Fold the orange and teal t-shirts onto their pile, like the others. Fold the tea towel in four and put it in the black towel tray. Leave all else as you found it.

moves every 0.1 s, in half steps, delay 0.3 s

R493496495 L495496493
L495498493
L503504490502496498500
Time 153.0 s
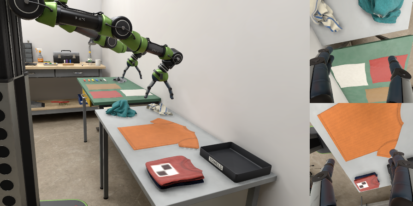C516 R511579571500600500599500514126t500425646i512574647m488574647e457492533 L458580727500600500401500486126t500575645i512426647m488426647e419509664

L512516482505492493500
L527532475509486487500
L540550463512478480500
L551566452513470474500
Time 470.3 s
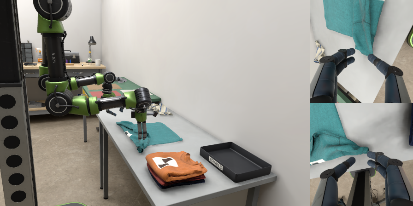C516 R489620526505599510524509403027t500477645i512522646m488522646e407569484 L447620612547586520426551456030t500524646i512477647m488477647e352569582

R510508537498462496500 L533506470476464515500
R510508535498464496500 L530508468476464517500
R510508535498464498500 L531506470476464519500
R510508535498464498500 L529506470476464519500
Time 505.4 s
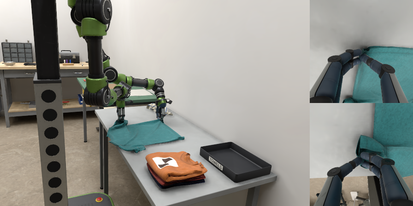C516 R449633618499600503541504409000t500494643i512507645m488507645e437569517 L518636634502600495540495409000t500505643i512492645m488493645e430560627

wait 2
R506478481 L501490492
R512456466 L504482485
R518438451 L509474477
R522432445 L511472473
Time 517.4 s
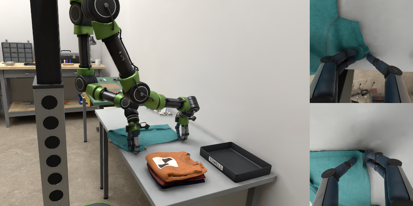C516 R545640569498600504541505409019t500482644i512519646m488518646e482560508 L481639521502600497541496409022t500519644i512481645m488481646e403569588

R495500507i500493498 Li500506498
Rt500506498i500494499m500494499 L495502507t500494498i500505499m500506499
R495498505 L495500507t500497499
R497498504t500503500m500497500 L495500507t500497500i500503501m500503500
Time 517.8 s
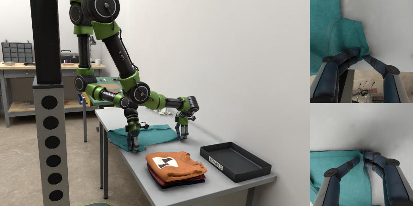C516 R545640570498600504541505409005t500490642i512513644m488512644e482560508 L480640522502600497541496409009t500512642i512486644m488486644e403569589

Ri500497499m500497499 Lm500503500
Rt500504499m500496499 Lt500497500i500502500
Lt500497500i500503500m500503500
Ri500497500 Lt500497499m500503499
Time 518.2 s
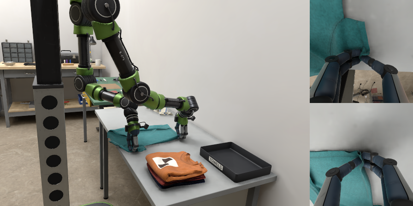C516 R545640571498600504541505409000t500493642i512509644m488509644e482560509 L480640523502600496541496409000t500508641i512491644m488491644e402569590

Rt500504499 Lt500497499i500503499m500503499
Rm500496499 Lt500496499i500503499m500503499
Rt500505499i500496499m500495499
Rt500505498 Li500503499
Ri500495498m500494498 Li500504499
Rt500506498
hold
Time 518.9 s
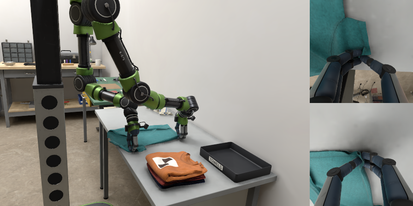C516 R545640571498600504541505409000t500494643i512508645m488508645e482560509 L480640524502600496541496409000t500505642i512492644m488494644e401569590

Lt500496499
Ri500495498 Lm500503500
Rm500493497
Lt500495498i500505499m500503499
Lm500503499
hold
Li500506498m500503499
hold
hold
Lm500503499
R500498498 Lt500494498
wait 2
Lm500504498
R498494498 L498494502
R498486498 L497480504
R500478496 L495466507
R500472496 L495456507
R500474496 L495460507
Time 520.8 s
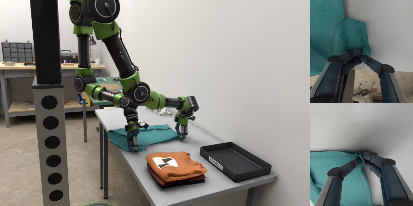C516 R545640571498600504541505409000t500494643i512508645m488508645e482560509 L480639524502600497541496409000t500505643i512492645m488496644e401569590

L497472504
hold
hold
hold
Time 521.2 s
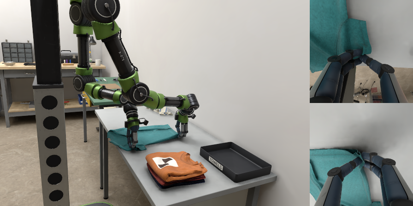C516 R545636570498600504541505409000t500494643i512508645m488508645e481561508 L479634525502600496541496409000t500505643i512492645m488496644e400569591

hold
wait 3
R495490505 L492480515
R493484511 L486460532
R492476515 L479442547i500506498m500504499
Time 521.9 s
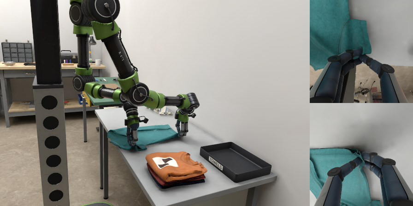C516 R545635570498600504541505409000t500494643i512508645m488508645e481561508 L479632525502600496541496409000t500504643i512493645m488496644e399569591

R490474519 L474438555
R487476526 L470440568t500494497
R484478532 L463444579i500507498
R482480536 L458448590
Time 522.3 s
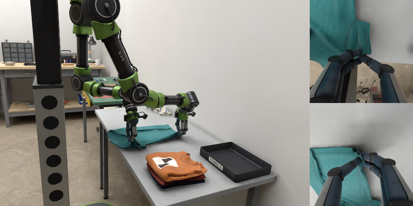C516 R544633571498600504541505409000t500494643i512508645m488508645e481561508 L477627530502600496541496409000t500504643i512493645m488496644e396569593

R482484538 L455454594
R481490541 L455476594m500504498
R481498541502500500500 L457502594
R479506541 L457522592
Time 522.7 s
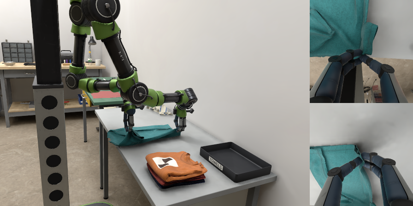C516 R542630576498600504541504409000t500494643i512508645m488508645e480561509 L472618542502600496541495409000t500505643i512493645m488496645e387568597

R479510541 L458532590
R480514539 L460544583t500493497
R482518534 L463554577
R484520532 L466562571
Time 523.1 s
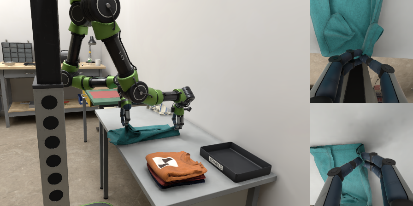C516 R539630583498600505541505409000t500494643i512508645m488508645e480560512 L466618556502600496541495409000t500505643i512493645m488497644e375565597

R485522530 L470564566
R487522526 L472560556
R490520519 L479550543
R493514511 L487534526
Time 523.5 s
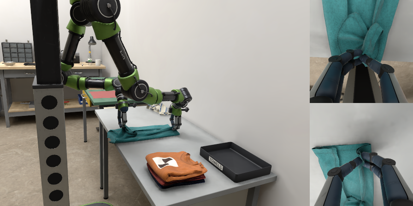C516 R537633588498600505541505409000t500494643i512508645m488508645e480559515 L460626569502600496541495409000t500504643i512493646m488497644e367562591

hold
hold
hold
hold
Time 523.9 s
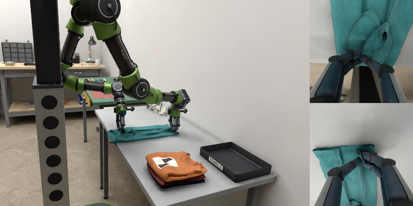C516 R535636592498600505541505409000t500494643i512508645m488508645e481558517 L457634575502600496541496409000t500504643i512493646m488496644e365561585

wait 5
R503490494 L498504500t500495498m500503499
R507482487 L496510502t500501500i500501499m500498500
R513472474 L495510507t500509502i500494501m500491502
R516470466 L495508509i500495501
R519472457 L493506511t500514502i500489501m500488502
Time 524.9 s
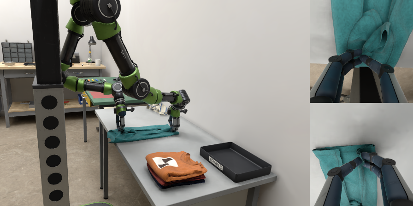C516 R535636592498600505541505409000t500494643i512508645m488508645e481558517 L457634576502600496541496409000t500504643i512493646m488496644e365561584

R520478451 L491504513t500506501i500495500m500495501
R518486451 L490502517t500508500i500492500m500492500
R517492458 L488500522t500503500i500496500m500496500
R509498475 L487500524t500505500i500495500m500494500
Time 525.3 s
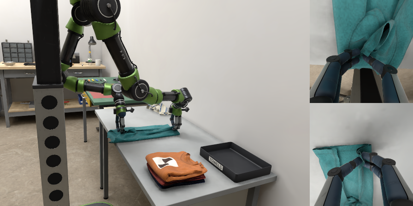C516 R538632587498600505541505409000t500494643i512508645m488508645e481559515 L456636577502600496541496409010t500514645i512487647m488487646e365561583

R501504492 L487500524
R493510511 L486496522
R489516524 L490490521
R485520528 L492474517
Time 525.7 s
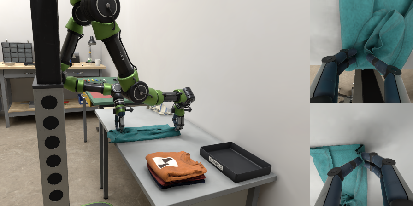C516 R541630581498600505541505409000t500494643i512508645m488508645e480560512 L455636580502600496541496409023t500521645i512480647m488481647e365561580

R487522528 L494456515
R488520522 L495436507
R492518515 L496428502
R493512507 L498442500
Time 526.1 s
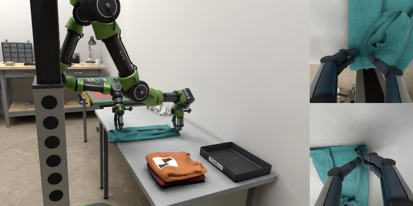C516 R540633583498600505541505409000t500494643i512508645m488508645e481559513 L453635584502600496541496409028t500523645i512478647m488478647e365560576

R496508502 L498464498
hold
hold
hold
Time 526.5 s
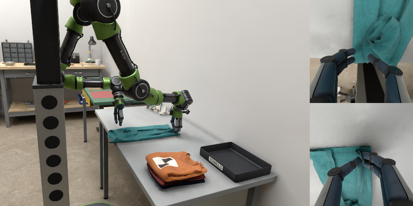C516 R538636586498600505541505409000t500494643i512508645m488508645e482559515 L453625585502600496541496409028t500523645i512478647m488478647e364560575

hold
R496502502t500505498i500495499m500494498 L512494517498490500500t500505500i500495500m500495500
R495504507t500499500i500500501m500500499 L526490535496482500500
R493504513t500491502i500506501m500506501 L547486555496472500500
R492504515t500491502i500506501m500506501 L562488563498470500500i500498500
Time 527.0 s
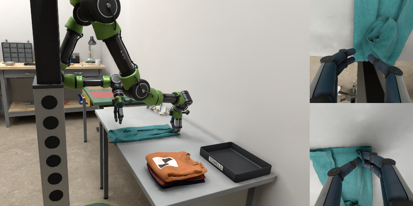C516 R538636587498600505541505409000t500494643i512508645m488508645e482558515 L453623585502600496541496409028t500523645i512478647m488478647e363559575

R490502519t500488502i500510501m500510501 L572490564500468500500
R488502522t500494501i500505501m500505501 L576492561500468502500
R487500524t500493500i500507500m500507500 L578492559500468502500
R485498526t500496500i500504500 L577494557500468502500
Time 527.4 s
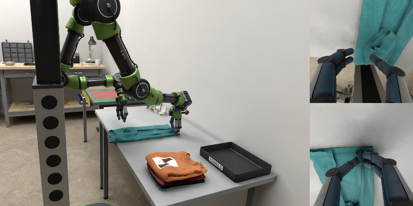C516 R537637588498600505541505409007t500488645i512512646m488512646e482558516 L459622591502600495551494414037t500528645i512474647m488473647e370562573

R485498530t500495500i500505500m500506500 L579496555500466500500
R483498530i500504500 L581498553500466500500
R486498532t500496500i500504500m500504500 L583498551500466500500
R485496530t500496500i500504500m500504500 L584500548500468500500
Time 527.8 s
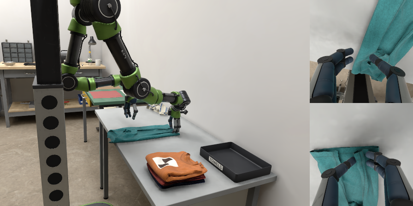C516 R536637592498600505541505409023t500479645i512519647m488519646e482557518 L471621601502600495565495424038t500528645i512473647m488473647e381566577

R485490530t500496500i500504500m500504500 L586500544500468500500
R487480524 L587502540500468500500
R490460515 L589502536500468502500
R495442505500502500500 L588504530500468502500
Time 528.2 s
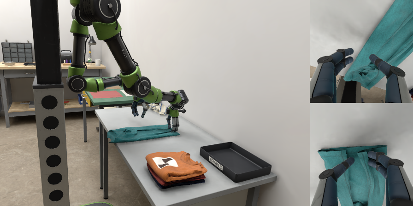C516 R534637597498600505541505409033t500474645i512524647m488524646e482556521 L483621609502600495577495437038t500528645i512473647m488473647e392569583

R501446492500514500500 L579506521502472500500
R508462479498530500500 L570506510504476498500
R513478470498542500500 L561508503504478498500
R514488468498546500500 L557508501504480498500
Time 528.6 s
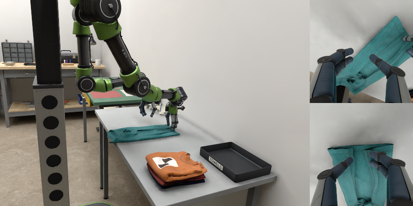C516 R532633600498600505541505409038t500472646i512527647m488527646e481556522 L497622615502600495587496451038t500528645i512473647m488473647e403569588

R516490468500548500500 L556508499504480498500
R516492468500548498500 L556510499504480500500
R516492468500550498500 L556510499504480498500
R516494468498548498500 L554510500504480500500
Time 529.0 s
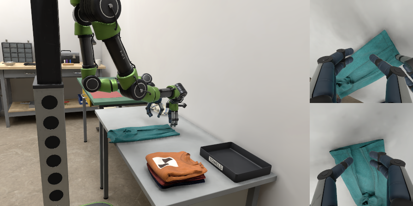C516 R534628597499600504524504403038t500472646i512527647m488527646e478559517 L508623617503600496593496462038t500528645i512473647m488473647e410569591

R513500476498546500500 L548514494502484498500
R509508487500544500500 L539518489502486500500
R503516496500542500500 L533522488500488498500
R500520500500542498500 L531522486502490500500
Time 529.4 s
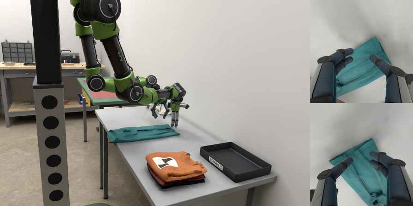C516 R537627592500600504498504400038t500472646i512527647m488527646e474562513 L516625617503600498596497472038t500528645i512473647m488473647e416568593

R500520500500540498500 L531524486500490498500
R500520500500540498500 L528524485500490500500
R502520502500540500500 L528524485500490498500
R502520502500538500500 L529522487500490500500
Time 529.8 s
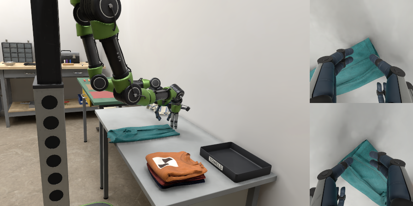C516 R538629590501600503475503403038t500472646i512527647m488527646e472563511 L523628616503600499598497479038t500528645i512473647m488473647e421568594

R500514502500528500500 L521516489
R500508500
L503502496
hold
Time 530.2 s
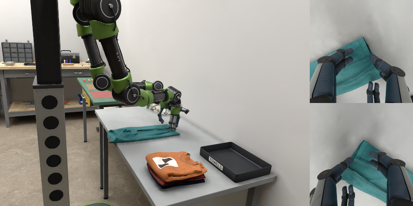C516 R538632591501600503455503411038t500472646i512527647m488527646e471563512 L527632614503600499599496484038t500528645i512473647m488473647e425567594

hold
hold
R500512502496502502500t500499500i500502500m500501500 L502514500502500502500t500502500i500498500m500498500
R502526504494502503500 L506526499503500506500
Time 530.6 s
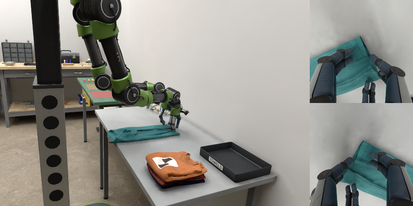C516 R539633591502600503449503414038t500472646i512527647m488527646e470563512 L529633613503600499599497486038t500528645i512473647m488473647e426566594

R503532506t500499500m500501500 L506532499
R502530504496500502500 L504528500
R500524500 L502524498500500502500
R498518498i500499500 L498520498i500501500m500501500
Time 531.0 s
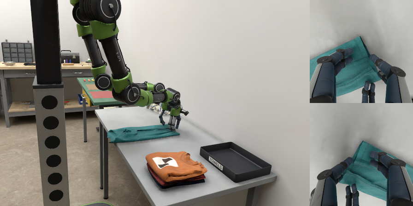C516 R539635591501600501448501414040t500471646i512528647m488528646e471563513 L529635613502600500599498486040t500529646i512472647m488472647e427566595

R498512496t500504499i500496499m500497499 L496514498t500496499i500503499m500504499
R495510495t500503500i500496500m500497500 L492510499t500497500i500504500m500504500
R495510493t500503499i500498500m500499500 L492510499t500498500i500502500m500502500
R495508493t500507498i500495499m500495499 L492508499t500495499i500504500m500504500
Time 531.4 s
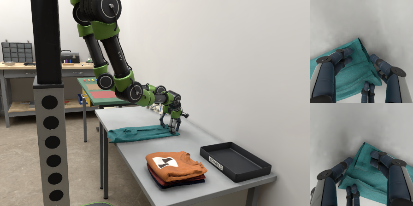C516 R539639592500600499448499414041t500471646i512529647m488528646e473561515 L530639613500600500599500486041t500530646i512472647m488471647e430565595

R495508493t500512496i500491498m500491498 L492508499t500496500
R495508491t500511497i500491499 L490508499t500496501i500504501m500503501
R495506491t500508498i500492499m500493499 L490508499t500497501m500503501
R495504491t500505500i500494500m500494500 L490508499t500496500i500503501m500503501
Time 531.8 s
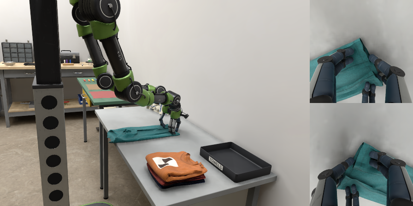C516 R539639591500600499448499414033t500475644i512526646m488525645e473561515 L529639613500600500599500486034t500526645i512475646m488474646e430565595

R495504493t500504500i500495500m500495500 L490508499t500496500i500504501m500503501
R495504493t500504499i500495500m500495500 L490508499t500495500i500504501m500503501
R495504493t500504499i500495500m500495500 L490508499t500496500i500504501m500503501
R495504493t500504499i500496500 L488508499t500495500i500505500m500503501
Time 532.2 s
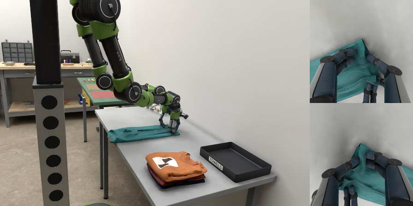C516 R538640590500600499448499414012t500487642i512516644m488516644e472562514 L528639613500600500599500486026t500521646i512479646m488478646e429566595

R495504493t500504500i500497500m500497500 Li500505500m500504501
R495504493i500497500m500497500 L490508499t500495500m500504501
R493504491t500504499i500497500m500497500 L490508499i500504501m500504501
Rt500505499i500496500m500496500 L490508499m500504501
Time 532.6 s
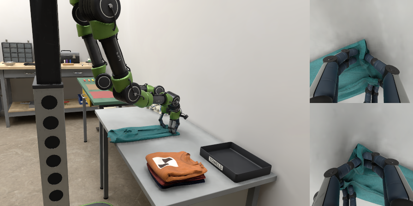C516 R538640589500600499448499414003t500491641i512511643m488511643e472563513 L527639613500600500599500486016t500516646i512484646m488483646e428566595

Lt500496499i500501500m500501500
Rt500506498i500496499m500496499 Lt500491496i500504498m500504498
Rt500507498i500496499 Lt500488494i500507497m500506497
Rm500495499 Lt500488495i500507498m500507498
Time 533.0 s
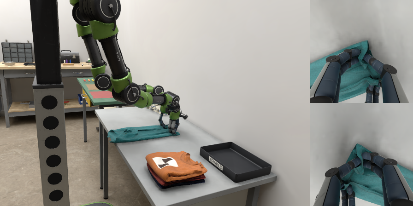C516 R537640588500600500448500414001t500491642i512509644m488509644e471563512 L526639613500600500599500486007t500513646i512489646m488488646e427566595

Li500506498
Rt500507497i500495499
Lt500492496i500506498
Rt500508497
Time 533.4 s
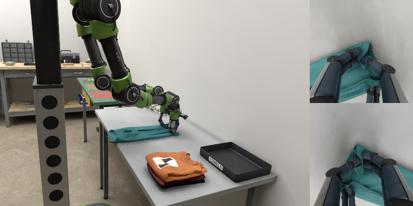C516 R537640588500600500448500414001t500491643i512509644m488509645e471563512 L526640613500600500599500486000t500506643i512492645m488490645e426566594

hold
Ri500495498
Ri500494498m500494498
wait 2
R495490495502498498500 L496490498500502498500
R495474493506498497500 L494474499499502494500
R493458493507498495500 L492458499499504490500
R493448493509498495500 L492446499499504488500m500506498
R493444495509498493500 L490444497499504488500
R493446495509498495500 L492446497499504490500
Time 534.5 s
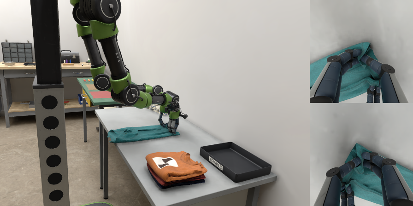C516 R537638588501600501449501414001t500491643i512509645m488509645e470564511 L525638613502600500599498485000t500505643i512492645m488491645e425567594

R496460497 L494462499
L498478498498502496500
L500490500
hold
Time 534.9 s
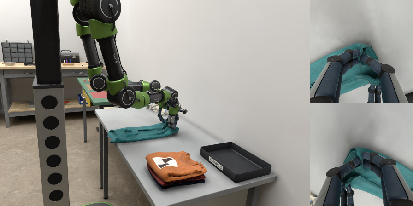C516 R536630587504600506450507414001t500491643i512509645m488509645e466566507 L524630613508600499598492483000t500505643i512492645m488491645e420568593

hold
hold
hold
hold
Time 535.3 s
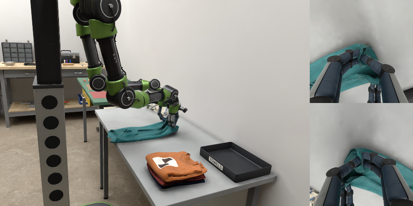C516 R536628587504600507450508414001t500491643i512509645m488509645e465566506 L525628613509600498598491483000t500505643i512492645m488491645e419568593

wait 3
R500512500498500500500 L500512500502500504500
R500526502494502503500 L502526500503498506500
R502538502492502503500 L504538500503496510500
R502544504491502505500 L504544500501496510500
R502546502491502505500 L504546500501496510500
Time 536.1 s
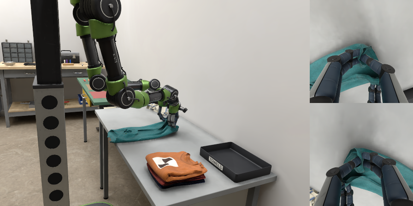C516 R536628587504600507450508414001t500491643i512509645m488509645e465566506 L524628613509600498598491483000t500505643i512492645m488491645e419568593

R502542504493502505500 L504542500501496510500
R502530502t500505498i500497499m500496499 L506530499t500496499i500503499m500503499
R503516506t500497501i500503501m500503501 L506516497t500504501i500498500m500498500
R503506506498500500500t500491502i500508501m500507501 L506506497t500512502i500492501m500493501
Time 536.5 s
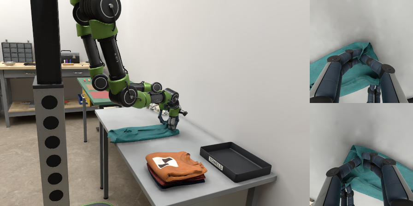C516 R537635588502600502449503414001t500491643i512509645m488509645e468564509 L525635613503600499599497484000t500505643i512492645m488491645e423567594

R503502506t500491502i500507501m500507501 L508500497t500510502i500494501m500495501
R503498508t500490501i500509501m500509501 L508500497t500512501i500490501m500491501
R505498507t500495501i500505501m500505501 L508500497t500506501i500495501m500495501
R505498507t500494500i500507500m500507500 L508500497t500507500i500492500m500492500
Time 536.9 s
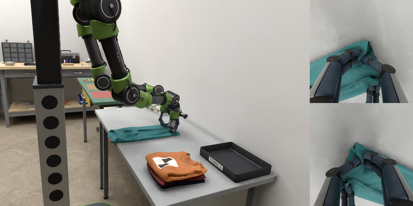C516 R537639588500600500448500414006t500488644i512512646m488512646e470563512 L526639613500600500599500486004t500510644i512489645m488489646e426566594

R505500505i500504500 L508498497t500504500i500496500m500495500
R503500506t500494500i500506500m500508500 L508498497t500506500i500493500m500491500
R503500506t500496500m500505500 L508498497t500504500i500496500
R503498508t500494500i500507500m500507500 L510498499t500506500i500493500m500489500
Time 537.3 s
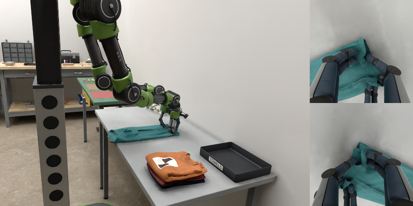C516 R538639590500600499448499414023t500479646i512520646m488520647e471563513 L528639613500600500599500486023t500521646i512481646m488481647e428566595

R505498507500500502500i500507500m500506500 L510498499500500502500m500491500
R505500505497500512500i500506500m500506500 L508500499493500511500m500493500
R504500503495500523500 L504500500486500522500m500498500
R502500500495500523500i500500501m500500501 L502500500486500522500m500502500
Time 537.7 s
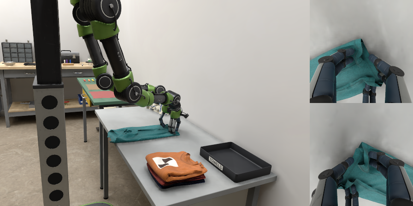C516 R539639591500600499448499414036t500473646i512525646m488526646e472562514 L529639613500600500599500486036t500527646i512475646m488473646e429566595

R502498500496500517500i500499500m500498500 Lm500504500
L500498500
Ri500499500
Ri500499500
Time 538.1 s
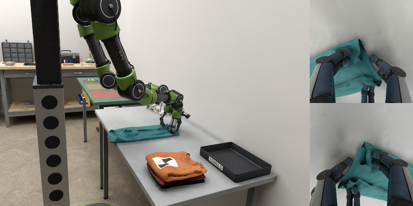C516 R539639592492600497449493414044t500470645i512531647m488532647e477559518 L530639613492600495599507485043t500530646i512471646m488467646e435563597

hold
hold
R500500500 L500502498
R500502500
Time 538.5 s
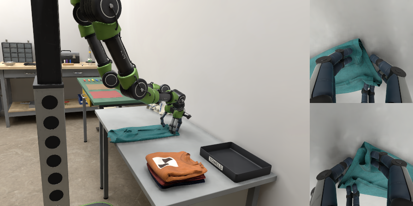C516 R539639592488599496449491414042t500470645i512529647m488530647e478558519 L530639613489599493598509485042t500530645i512471646m488470646e437563597

R498504500 L498504498
R498506498t500502500i500498500m500497500 L498504498t500498500i500502500m500503500
R496506497t500503500i500497500 L496506498t500496499
R495506495500500502500t500508498i500494499m500494499 L494506499498500502500t500492498i500505499m500505499
